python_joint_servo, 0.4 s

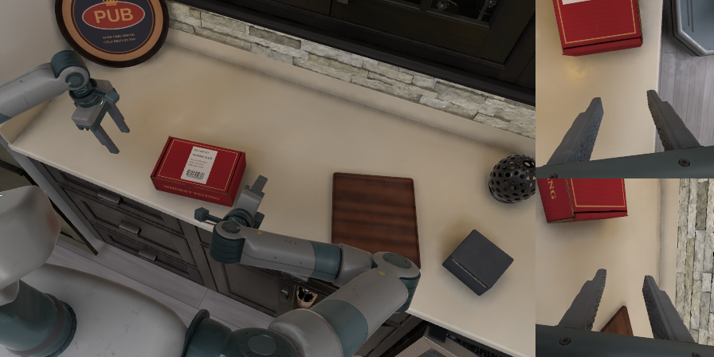R joints 47 32 -87 134 -8 -101 10, 550 -97 168, 83 1 -56, 55 -25 80, 50. L joints 60 52 -63 102 77 -90 -45, 600 314 176, 3 -13 -99, -100 -2 -2, 60. Torso joints 937. Base. Camera 14 -276 1151, 50 14 -85, 26 -96 -1
right.servo_j([0.815, 0.550, -1.516, 2.331, -0.137, -1.762, 0.175])
right.gripper.move(0.050)
left.servo_j([1.051, 0.907, -1.099, 1.772, 1.347, -1.564, -0.777])
left.gripper.move(0.060)
torso.move(0.937)
base.move(0.000, 0.000, 0.000)

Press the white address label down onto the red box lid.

finish()
